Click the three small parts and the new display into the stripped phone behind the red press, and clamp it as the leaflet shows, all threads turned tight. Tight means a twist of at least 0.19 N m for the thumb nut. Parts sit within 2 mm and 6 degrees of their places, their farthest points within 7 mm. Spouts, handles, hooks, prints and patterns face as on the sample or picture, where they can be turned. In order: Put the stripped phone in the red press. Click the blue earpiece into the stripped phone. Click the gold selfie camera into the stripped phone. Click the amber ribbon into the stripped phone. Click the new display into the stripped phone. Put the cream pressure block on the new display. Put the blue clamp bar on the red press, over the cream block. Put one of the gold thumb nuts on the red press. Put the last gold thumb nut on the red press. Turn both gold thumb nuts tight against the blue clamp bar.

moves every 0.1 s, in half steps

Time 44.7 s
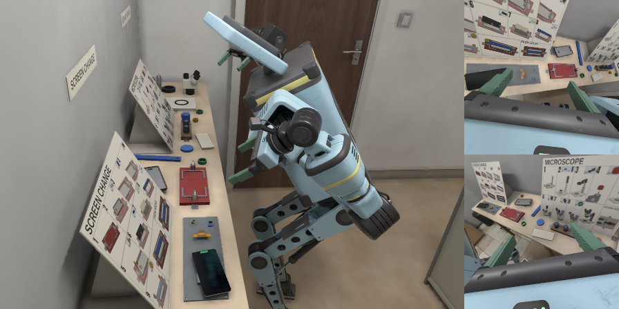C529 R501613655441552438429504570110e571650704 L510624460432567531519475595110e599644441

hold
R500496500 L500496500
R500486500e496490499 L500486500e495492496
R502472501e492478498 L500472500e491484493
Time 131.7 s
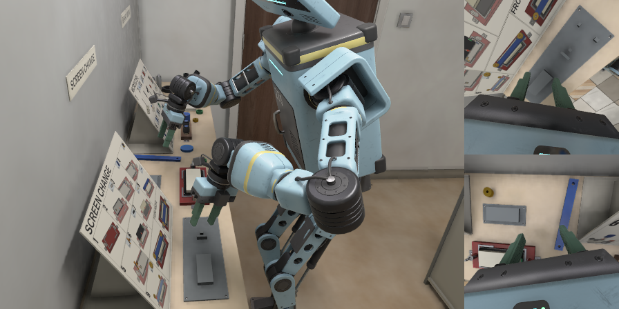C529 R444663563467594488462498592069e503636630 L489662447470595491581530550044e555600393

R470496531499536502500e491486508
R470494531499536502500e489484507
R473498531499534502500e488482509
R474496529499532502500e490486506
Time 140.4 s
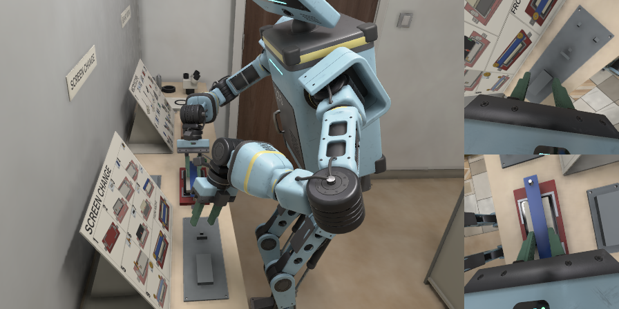C529 R477681532507590456401501485026e499633628 L489662447470595491581530550044e555600393

hold
hold
hold
hold
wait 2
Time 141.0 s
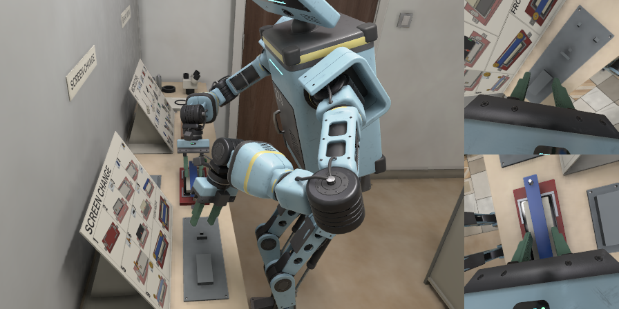C529 R477681532507590457401500485039e499633628 L489662447470595491581530550044e555600393

R495474497
R485450494498504499506
R466452487498514499500
R447468479500522500500
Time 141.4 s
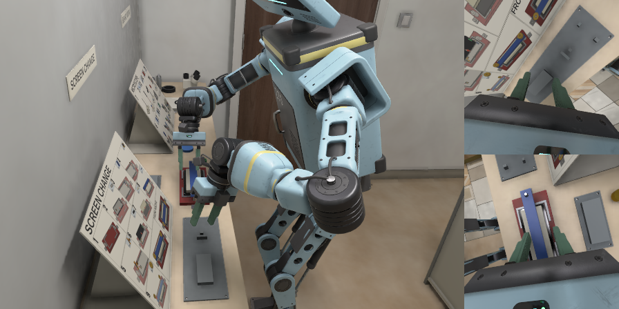C529 R472672529504590456400501492045e496631627 L489662447470595491581530550044e555600393

R438480476501530498500
R434486474500534500500
R434492474500536500500
R432494474500538500500
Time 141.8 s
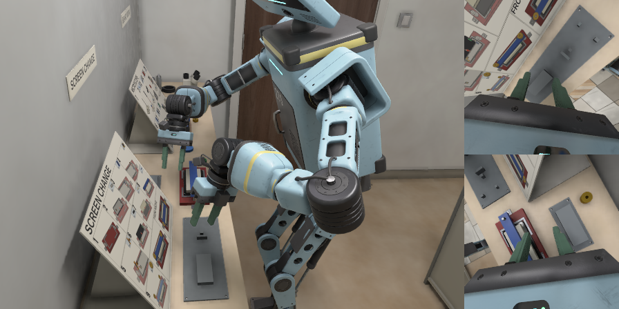C529 R457670524493590457402501518045e492630619 L489662447470595491581530550044e555600393

R433498475500538500500
R433500475502536501500
R435502476502536501500
R437504477500538500500
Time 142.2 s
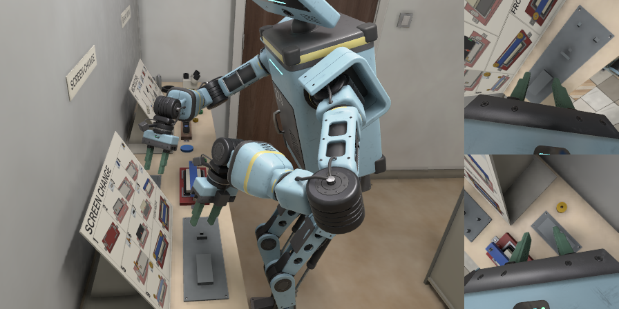C529 R445670519483590461409501541045e489629609 L489662447470595491581530550044e555600393

R442510480500538500500
R445514482499534502500
R445532480499528502500
R444548477500520500500
